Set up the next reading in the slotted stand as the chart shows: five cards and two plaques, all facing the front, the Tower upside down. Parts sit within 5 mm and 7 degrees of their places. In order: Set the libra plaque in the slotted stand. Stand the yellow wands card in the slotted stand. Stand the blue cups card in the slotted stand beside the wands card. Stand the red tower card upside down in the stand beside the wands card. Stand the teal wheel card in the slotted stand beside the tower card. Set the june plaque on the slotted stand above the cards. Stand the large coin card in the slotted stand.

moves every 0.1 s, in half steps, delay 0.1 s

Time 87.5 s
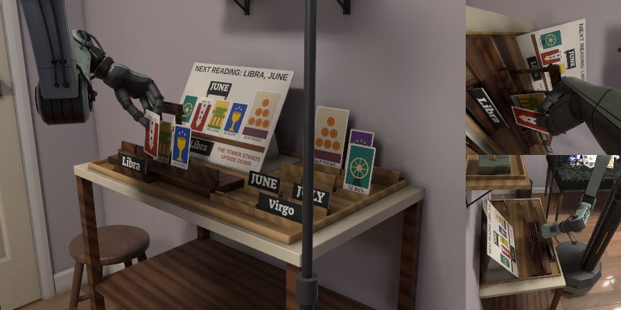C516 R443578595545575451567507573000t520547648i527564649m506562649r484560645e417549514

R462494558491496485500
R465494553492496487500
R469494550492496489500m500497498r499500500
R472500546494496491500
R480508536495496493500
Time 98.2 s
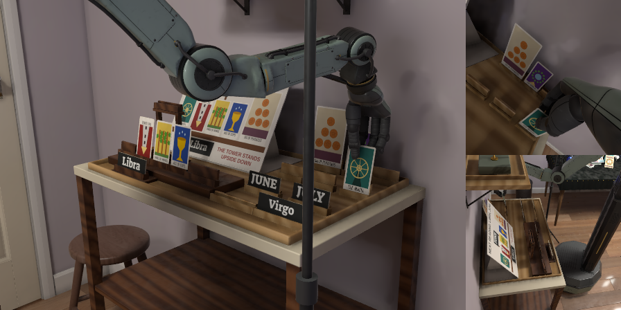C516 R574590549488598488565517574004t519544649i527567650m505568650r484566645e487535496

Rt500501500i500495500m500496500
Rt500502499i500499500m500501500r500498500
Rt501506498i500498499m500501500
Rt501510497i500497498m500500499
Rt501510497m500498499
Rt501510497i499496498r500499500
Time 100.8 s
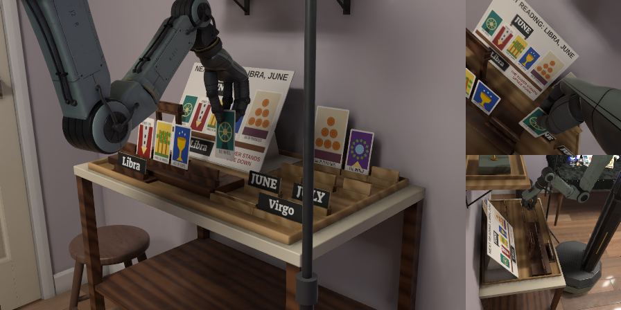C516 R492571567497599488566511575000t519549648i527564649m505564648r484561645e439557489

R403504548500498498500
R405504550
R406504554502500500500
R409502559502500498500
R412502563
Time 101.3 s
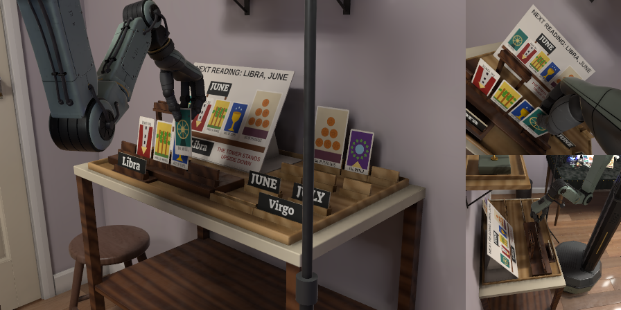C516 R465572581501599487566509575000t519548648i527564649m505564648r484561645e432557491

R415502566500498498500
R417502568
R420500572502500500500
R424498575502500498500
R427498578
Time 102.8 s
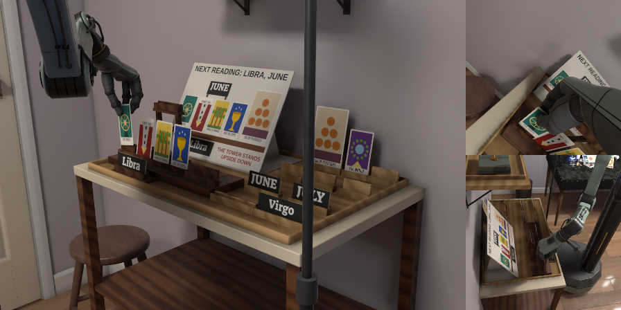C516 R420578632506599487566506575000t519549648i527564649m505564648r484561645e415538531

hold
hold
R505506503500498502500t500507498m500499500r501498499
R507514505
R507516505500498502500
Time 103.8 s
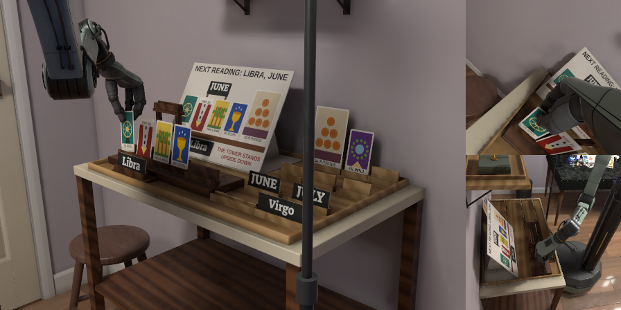C516 R422583633504599487564507576000t519548648i527564649m505563648r484560645e416539530

R502500498505500505500
R510502490510500510500
R514504485512502512500
R514504485512502510500
R506502491
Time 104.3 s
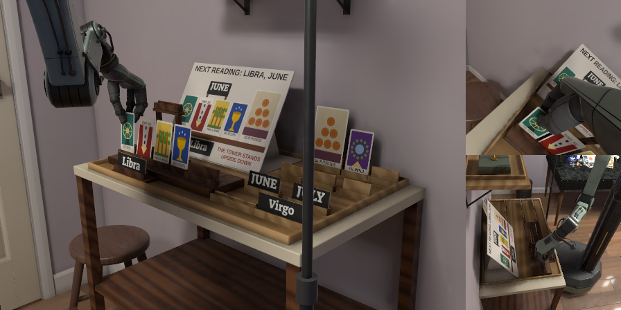C516 R423583631497600495564506577000t519548648i527564649m505563648r484560645e418543526

R502500498500500502500
hold
hold
hold
hold
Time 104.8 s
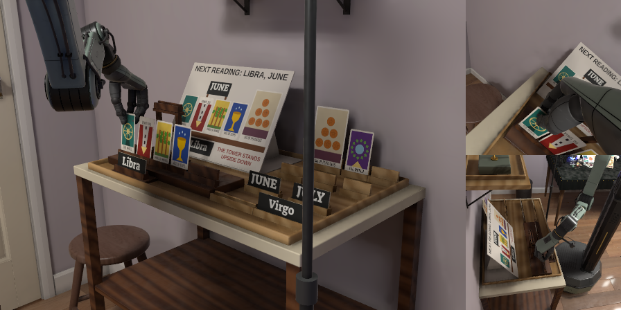C516 R423584631495600496564506577000t519548648i527564649m505563648r484560645e419544523

hold
R500502500
R500504500t500506498i500496499r500499500
Rt500502500i500499500r500499500
R500500498t500499500i500501500m500501500r500501500
hold
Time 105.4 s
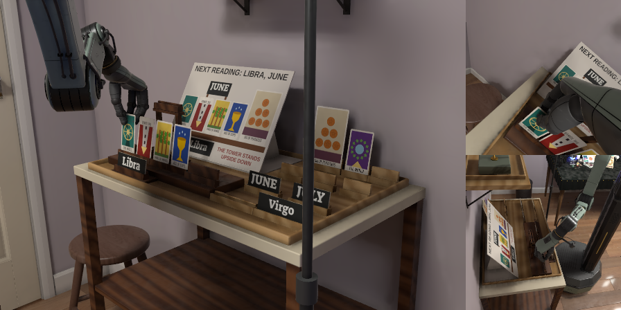C516 R423584631495600496564506577000t519548649i527565650m505563648r484561645e419544523

Rt500499500i500501500m500501500r500501500
Rt500499500i500501500m500502500r500501500
Rt500497500i500503500m500504500r500503500
R500500500t500495500i500505500m500506501r500508500
Rt500495500m500505501r500510500
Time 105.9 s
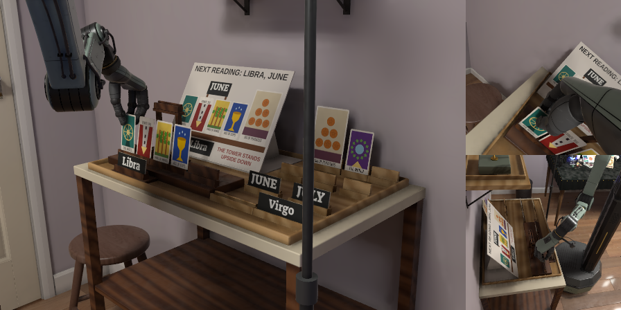C516 R423584631495600496564506577004t519545649i527568650m505567648r484564645e419544523

Ri500503500
Rm500502500
Rm500501500
hold
hold
R502484502
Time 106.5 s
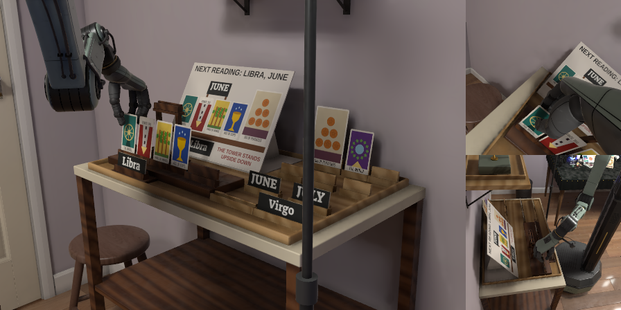C516 R423584631495600496564506577012t519541649i527572650m505572649r484573645e419544523

R504464501t500498500i500502500m500502500r499502500
R509446496t500497500i500503500m500503500r499503500
R520436486500500502500r500502500
R536440465
R552452442499502504500
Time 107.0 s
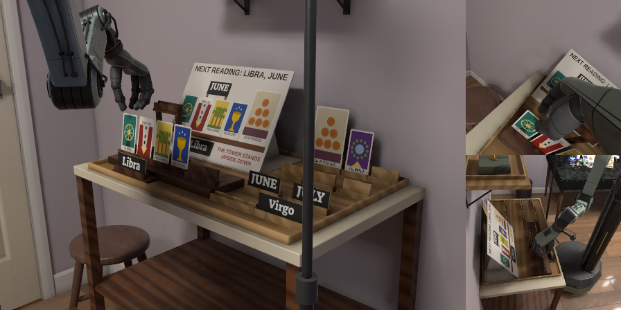C516 R426571629494600497564506577017t519538649i527575650m505575649r484575645e420544525

R564464429499502504500
R570472428499500504500
R573484430499500504500
R575492431499502504500
R580500435499502504500
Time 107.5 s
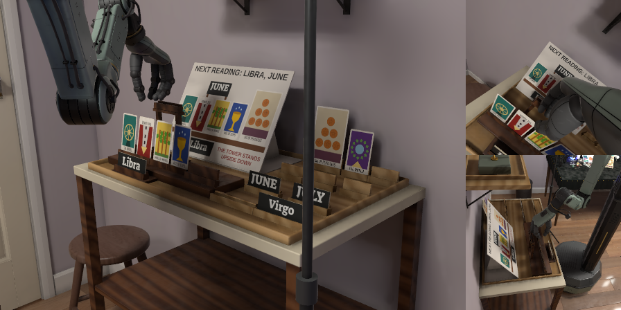C516 R445563610490600498564508576018t519538649i527575650m505575649r484575645e428550514

R580508437
R582516438498500502500
R583520442499502504500
R582526446501502504500
R580532447
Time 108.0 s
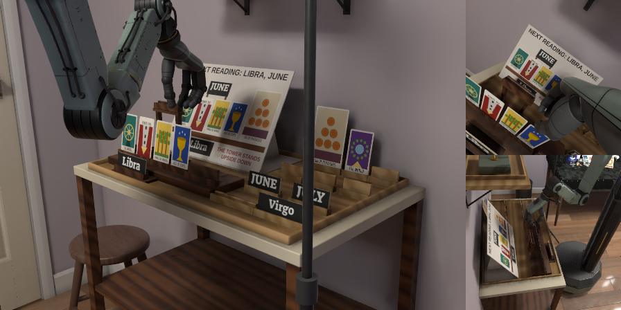C516 R467567593486599498565511575018t519538649i527575650m505575649r484575645e435554501

R580534447500500502500
R580534447498502502500
R580538447498502502500
R578540449500502502500
R576544448500502502500
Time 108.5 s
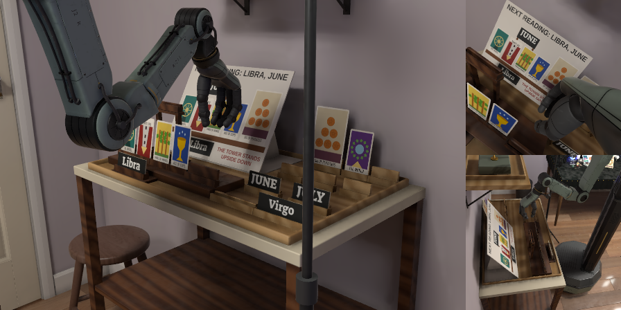C516 R490577578483599498565513575018t519538649i527575650m505575649r484575645e440557491

R574544448500502502500
R574546448
R572548448500500500500
R568548449500500502500
R562546452500502502500
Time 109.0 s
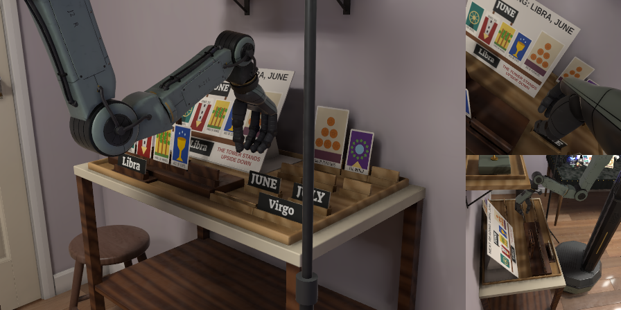C516 R510590563480598499565514575018t519538649i527575650m505575649r484575645e443557485

R550538462
R534526473
R516512487
R504504497
hold
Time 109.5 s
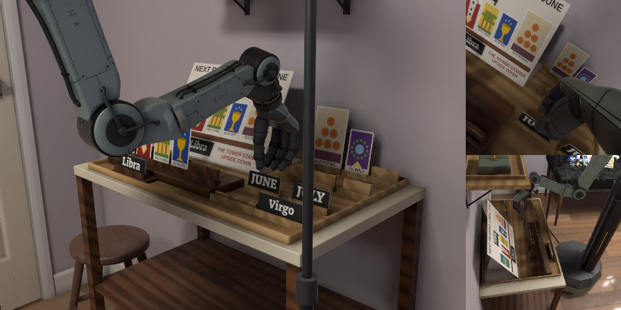C516 R520597556479598499565514574018t519538649i527575650m505575649r484575645e446557483

R498500500500500500500
hold
hold
R498512498
R493524497502498500500
R491532498
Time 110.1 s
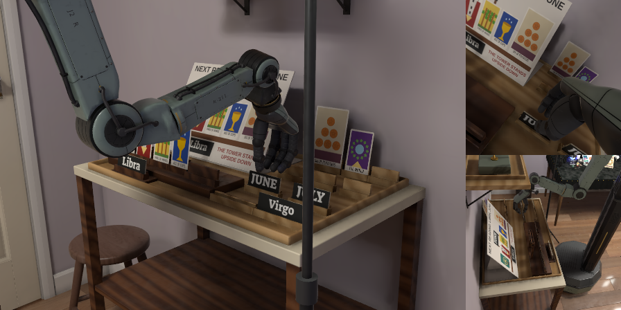C516 R520599556479598499565514575018t519538649i527575650m505575649r484575645e446557483

R493534497t500502500i500499500m500499500r500499500
R495528497t500505500i500496500m500496500r500496500
R495520497t500505500r500496500
R498510498t500505500i500496500m500496500r500495500
Rt500501500i501500500m500501500
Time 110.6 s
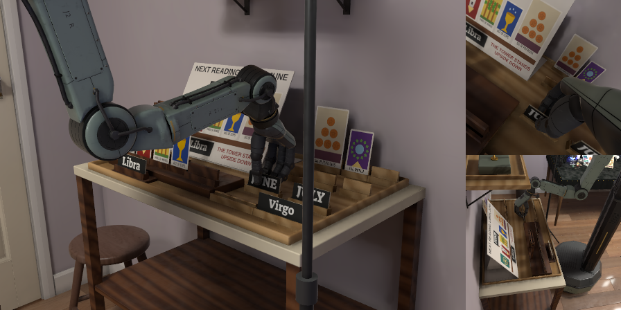C516 R518607555479598500565514575009t519542649i527571650m505571649r484571645e443558481

Rt501504499i500498500m500499500
Rt500501500i500499500
Rt500503500i500495500m500496500r500496500
Rt500498500i500495500m500496500r500495500
Rt500498500i500495500m500496500r500495500
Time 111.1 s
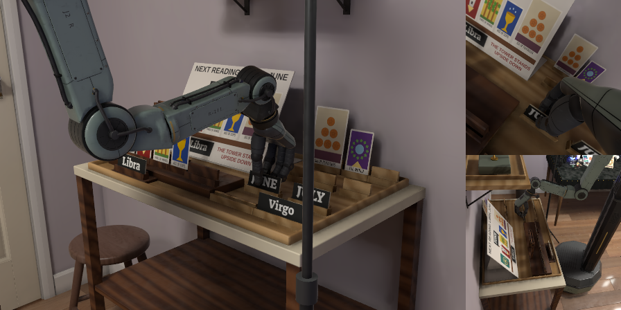C516 R518607555479598500565514575003t520545649i527567650m505568649r484567645e443558481

Ri500498500m500496500
Ri500501500m500496500
Rt500504499i500497499m500501500r500497500
Rt501510497i500494498m500500499r500499500
Rt501513496i500492497m500499499r500497500
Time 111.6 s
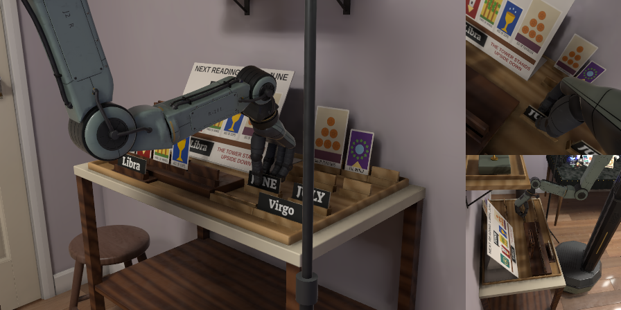C516 R518607555479598500565514575001t520544648i527564650m505564649r484562645e443558481

hold
Ri499492497r500498499
Rr500497499
hold
R500496500
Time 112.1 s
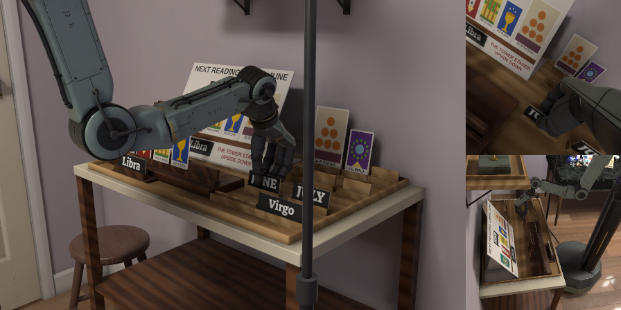C516 R518607555479598500565514575000t520546648i527564650m505563649r484560646e443558481

R503480504
R503460508
R497444517498500500500
R485436529
R466440547498500498500
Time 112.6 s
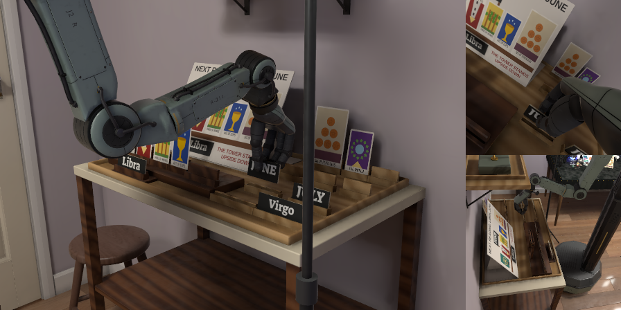C516 R518597558480598500565514575000t520546648i527564650m505563649r483560646e445557483

R448450558
R438454562500500498500
R438452562500500498500
R440450562500500498500
R440446562
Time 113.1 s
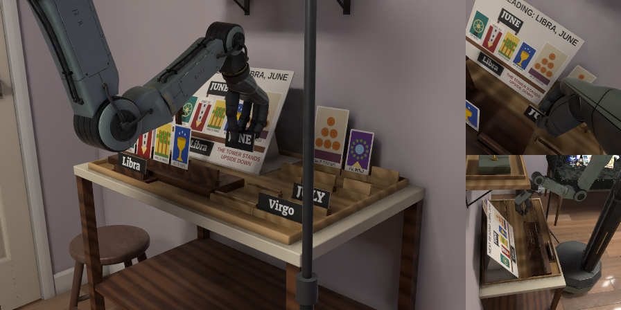C516 R503582574482598498565513574000t520546648i527564650m505563649r483560646e444556489

R440446560500498498500
R441444557
R441444557
R441442557500500498500
R439446558
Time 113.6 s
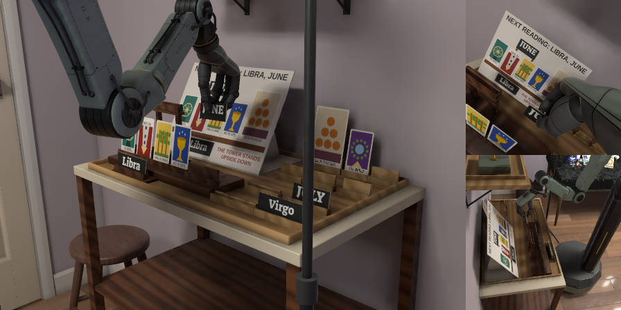C516 R486567590484599498565512575000t520546648i527564650m505563649r483560646e444553501

R438450560500500498500
R436454562
R434460563500498498500
R433472565
R433484565
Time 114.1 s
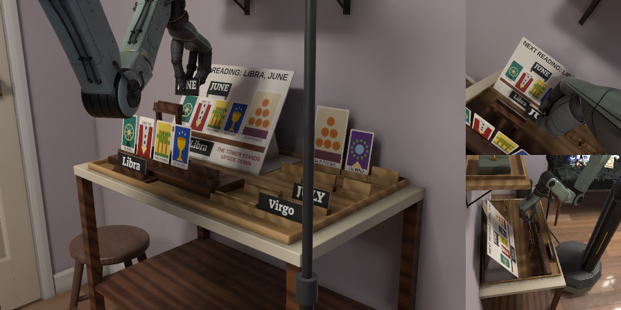C516 R468554608487599497565511575000t520546648i527564650m505563649r483560646e440547517

R439500558500500498500
R451516545
R472526525
R489526508
R500516500
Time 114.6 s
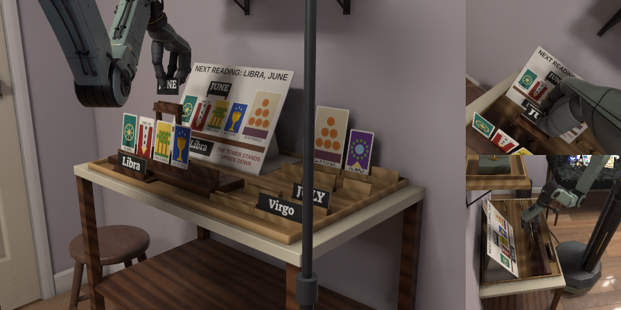C516 R455557620488599496566511575000t520546648i527564650m505563649r483560646e434543525

R502504498t500510497m500499499r501497498
hold
hold
R500500500
hold
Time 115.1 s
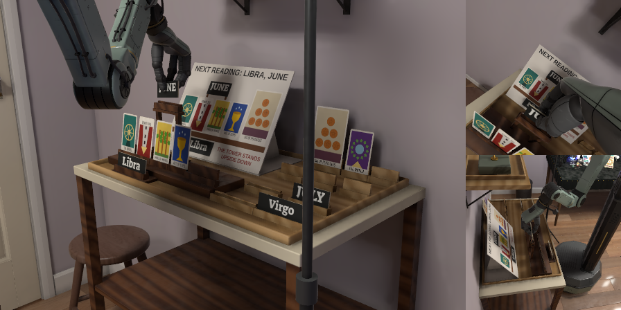C516 R455558620488599497566510575000t520546648i527564650m505563648r484559645e434544524

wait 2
R500504500502496500500
R500510500504494501500
R500512498505494503500
R502510498503494504500
R502510500502496502500
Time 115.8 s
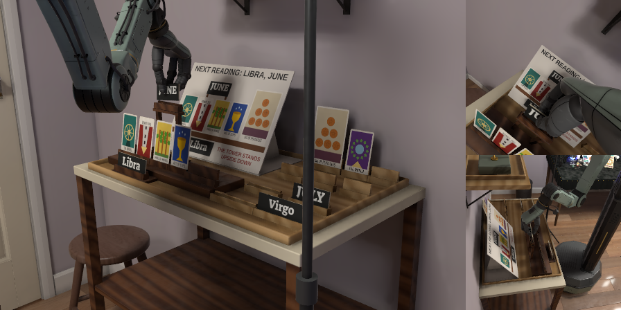C516 R455560620487599499562509578000t520546648i527564650m505563648r484559645e434545522

R500512502r500499500
R500512500
R500508498
R498504500
R498502500502502502500
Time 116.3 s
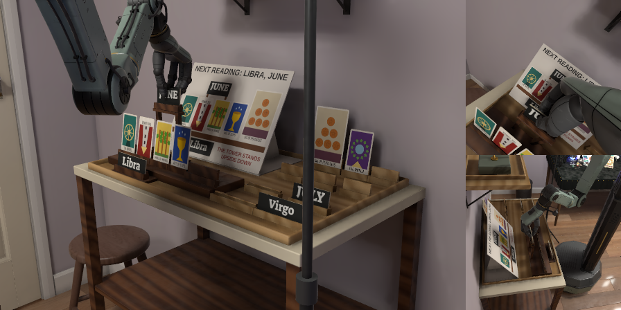C516 R455563620486599500561509579000t520546648i527564650m505563648r484560645e435546520

R500504498507502507500
R503506495510502508500
R503504495507500507500
hold
R500498500500500500500
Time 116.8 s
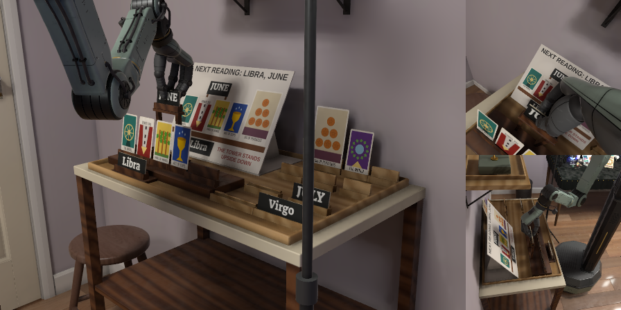C516 R455564620481598505562508578000t520546648i527564650m505563648r484559645e435548517

R500498502
Rr500497499
hold
hold
hold
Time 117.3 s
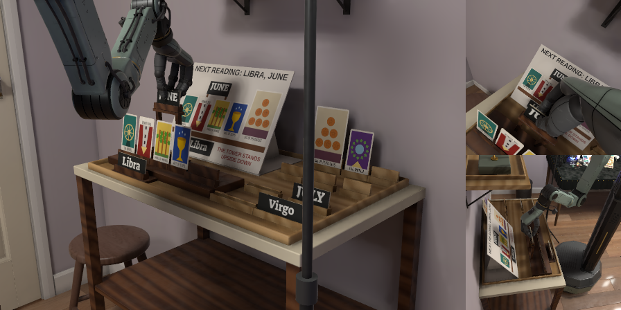C516 R455564620481598505562508578000t520546648i527564650m505563648r483559645e435548517

R500504498
R498508498t500508498i500494498r501499499
Rt500503499i500498499r500499500
Rt500499500i500501500m500501500r500501500
hold
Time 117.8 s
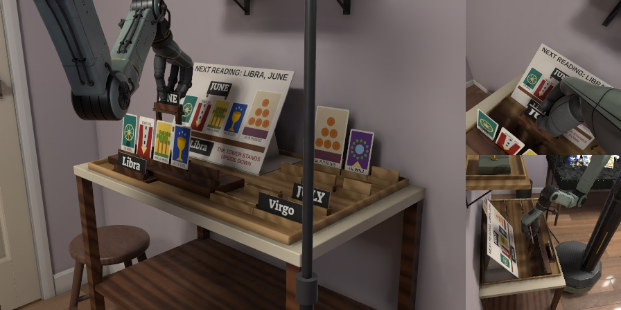C516 R455565620481598505562508578000t520545648i527565650m505563648r483559646e435548516

Rt500499500i500501500m500502500r500501500
Rr500501500
Rt500497500i500503500m500503500r500503500
Rt500496500i500504500m500504500r500504500
Rt500497500i500505500m500505501r500505500
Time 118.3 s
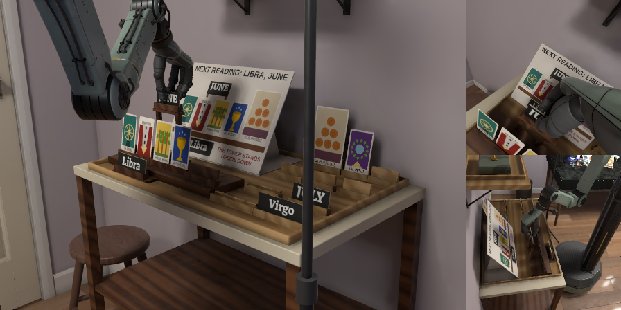C516 R455565620481598505562508578006t519542648i527567650m505566648r484562645e435548516

Rt500499500m500504501r500507500
Ri500502500m500503501r500509500
Rm500502501
Rr500503500
hold
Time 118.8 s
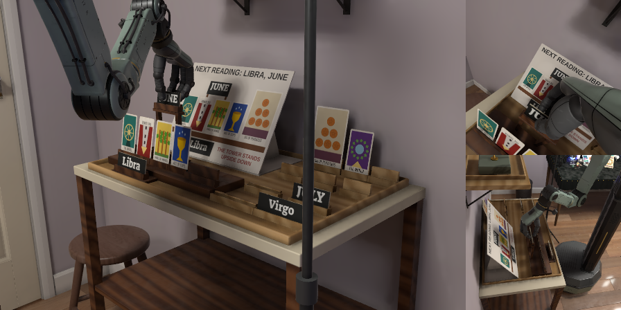C516 R455565620481598505562508578012t520540648i527572650m505572650r484573645e435548516

hold
R504482501
R510464500t500498500i500502500m500502500r500502500
R528458495503500495500t500495500i500506500m500506500r500505500
R548464485506502489500t500495500r500505500
R571482475511504484500
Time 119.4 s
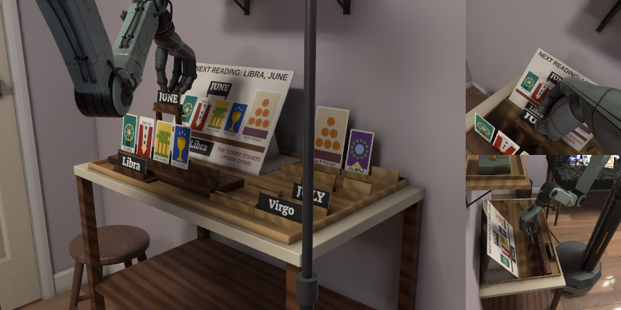C516 R458559619483598506562506578017t519538648i527574650m505574650r484575645e437547518

R590500467516504479500
R597504464516504477500
R597498464516502475500
R597492466516502475500
R597488466516504477500
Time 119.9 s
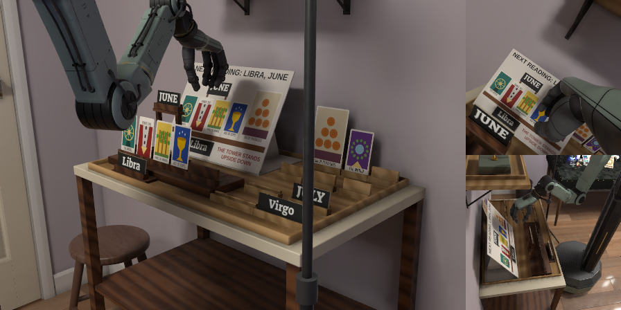C516 R483556612503598520563483576023t519535648i527578650m505578650r483578645e440552507

R595480466516504477500
R595480464516504477500
R596484468514504479500
R599490474514504479500
R600504480514504479500
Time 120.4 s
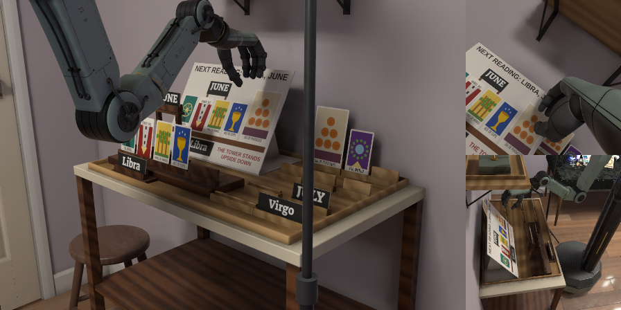C516 R511551603524591534559459570024t519535648i527578650m505578650r483578645e443555497

R601518486513504481500
R598530492513504483500
R597540497513504483500
R594548501511502484500
R591554506509502484500
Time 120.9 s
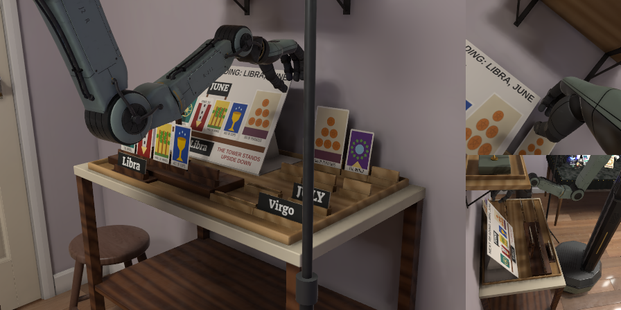C516 R540556600540581543552441562024t519535648i527578650m505578650r483578645e449554494

R583560509508502486500
R576558513508502488500
R559546510507502493500
R540534507505502495500
R519518503
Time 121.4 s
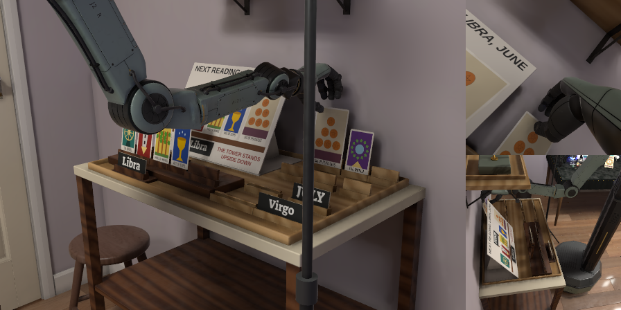C516 R563570602549572548546431556024t519535648i527578650m505578650r483578645e459550498

R504506501
hold
hold
hold
R500510502
